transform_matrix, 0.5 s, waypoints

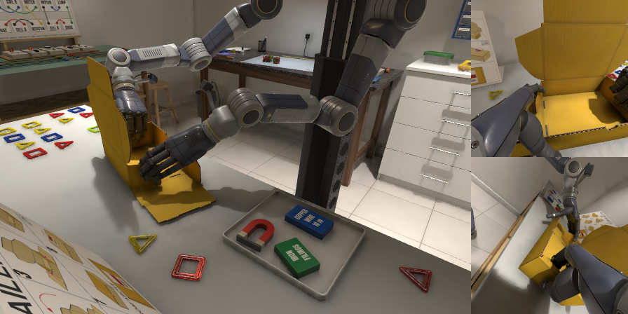R 574 -267 835, 20 9 -98, 11 99 11, 4, tips 16 29 124, 22 48 123, 6 47 123, -11 50 64, -21 42 51. L 598 -70 844, 4 -60 -80, -100 2 -7, 96, tips 15 31 112, 23 -123 113, 2 -128 111, -13 -125 110, -29 -119 91. Base. Camera 961 498 1209, -65 -60 -47, -69 72 3
right matrix: -0.974 0.111 0.197 0.574 0.131 0.987 0.090 -0.267 -0.185 0.113 -0.976 0.835; gripper: 0.004; thumb: 0.016 0.029 0.124; index: 0.022 0.048 0.123; middle: 0.006 0.047 0.123; ring: -0.011 0.050 0.064; little: -0.021 0.042 0.051
left matrix: -0.056 -0.997 0.044 0.598 -0.801 0.019 -0.598 -0.070 0.595 -0.069 -0.800 0.844; gripper: 0.096; thumb: 0.015 0.031 0.112; index: 0.023 -0.123 0.113; middle: 0.002 -0.128 0.111; ring: -0.013 -0.125 0.110; little: -0.029 -0.119 0.091
base: 0.000 0.000 0.000

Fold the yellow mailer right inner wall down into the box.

right matrix: -0.970 0.197 0.142 0.574 0.175 0.973 -0.150 -0.272 -0.167 -0.121 -0.978 0.834; gripper: 0.000; thumb: 0.018 0.068 0.106; index: 0.020 0.041 0.119; middle: 0.005 0.039 0.117; ring: -0.010 0.045 0.061
left matrix: -0.049 -0.998 0.027 0.597 -0.799 0.023 -0.601 -0.071 0.599 -0.051 -0.799 0.840; thumb: 0.015 0.030 0.112; index: 0.013 -0.126 0.110; middle: 0.009 -0.111 0.118; little: -0.029 -0.120 0.089
